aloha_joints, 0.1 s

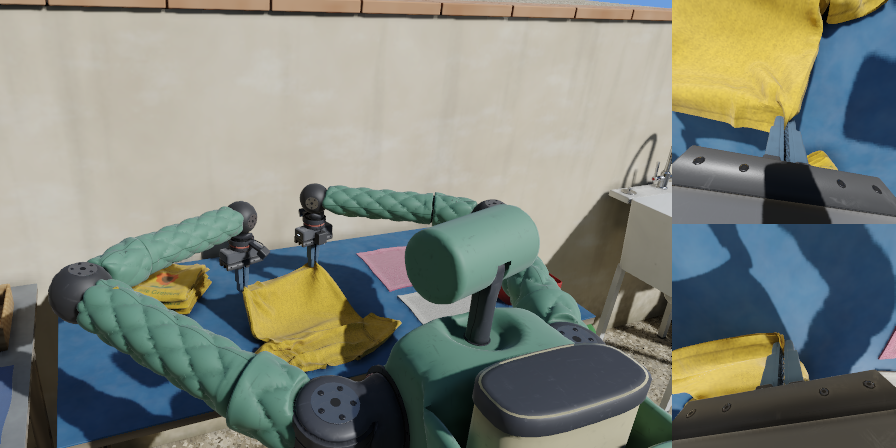R joints 97 25 -95 83 97 -89 41, 881 -32 909, -2 0 -100, 29 -96 0, 4. L joints 102 44 -100 99 99 -87 72, 807 206 908, -2 0 -100, -29 96 0, 3. Torso joints 520. Base. Camera -539 533 1736, 83 -37 -41, -39 -92 5
[1.779, 0.762, -1.750, 1.731, 1.721, -1.518, 1.249, 0.03, 1.700, 0.431, -1.659, 1.442, 1.695, -1.558, 0.707, 0.03, 0.520, 0.000, 0.000, 0.000]

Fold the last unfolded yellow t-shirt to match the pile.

[1.802, 0.726, -1.740, 1.676, 1.780, -1.565, 1.176, 0.00, 1.729, 0.443, -1.656, 1.428, 1.750, -1.605, 0.735, 0.00, 0.521, 0.000, 0.000, 0.000]
